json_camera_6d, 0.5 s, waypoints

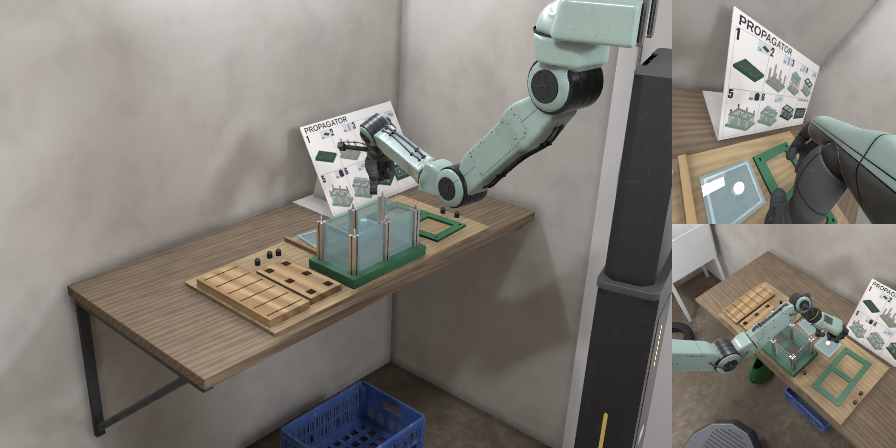R 118 -104 2437, 3 89 45, 20 -45 87, 31, tips 21 22 131, 21 90 133, 8 52 90, -13 48 79. Base. Camera 1913, 0 -91 -41
{"arm": {"position": [0.118, -0.104, 2.437], "rotation": [-0.979, -0.067, 0.191, 0.200, -0.449, 0.871], "gripper": 0.031, "thumb": [0.021, 0.022, 0.131], "index": [0.021, 0.090, 0.133], "middle": [0.008, 0.052, 0.090], "ring": [-0.013, 0.048, 0.079]}, "base": [0.000, 0.000, 0.000]}

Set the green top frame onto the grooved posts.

{"arm": {"position": [0.196, -0.070, 2.498], "rotation": [-0.920, 0.169, -0.354, -0.393, -0.400, 0.828], "gripper": 0.022, "thumb": [0.022, 0.028, 0.128], "index": [0.023, 0.084, 0.130], "middle": [0.008, 0.052, 0.090], "ring": [-0.013, 0.048, 0.079]}, "base": [0.000, 0.000, 0.000]}
